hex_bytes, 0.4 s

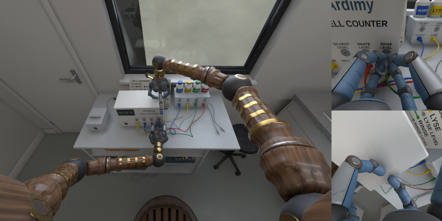R -45 677 674, -4 100 0, 99 4 12, 13, tips 0 -16 163, 146 0 157, 0 16 163, -146 0 157. L -50 824 554, -2 14 99, 71 -70 11, 6, tips 0 13 179, 15 -1 178, 0 -12 178, -11 0 179. Base. Head 0 50. Camera 1745, 0 77 64, 100 0 0

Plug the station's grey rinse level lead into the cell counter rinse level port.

8147ED870800800800EEE800800800800800800800800800800800800804806841800800800FFF800800800800800800800800800800800800800800800800800
